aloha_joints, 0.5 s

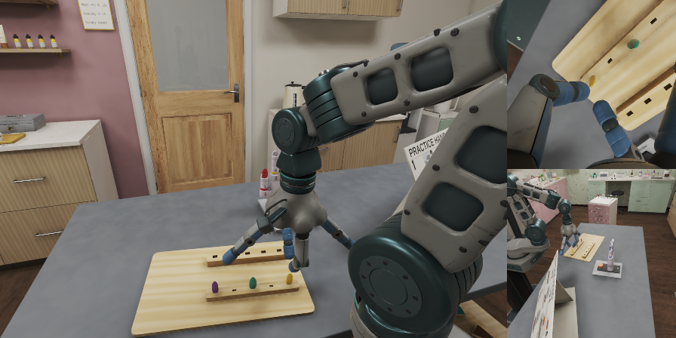R joints -16 -6 -21 146 0 55 29, 403 115 950, 0 0 -100, 99 -14 0, 13, tips 0 -16 157, 124 0 138, 0 16 158, -124 0 138. Torso joints 574. Base. Camera 35 297 1322, 88 -25 -41, -27 -96 0
[-0.274, -0.099, -0.369, 2.541, 0.007, 0.968, 0.504, 0.08, 0.000, -0.016, 0.157, 0.124, 0.000, 0.138, 0.000, 0.016, 0.158, -0.124, 0.000, 0.138, 0.574, 0.000, 0.000, 0.000]

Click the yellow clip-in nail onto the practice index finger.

[-0.230, -0.178, -0.337, 2.556, 0.005, 0.919, 0.540, 0.08, 0.000, -0.016, 0.157, 0.124, 0.000, 0.138, 0.000, 0.015, 0.158, -0.124, 0.000, 0.139, 0.574, 0.000, 0.000, 0.000]
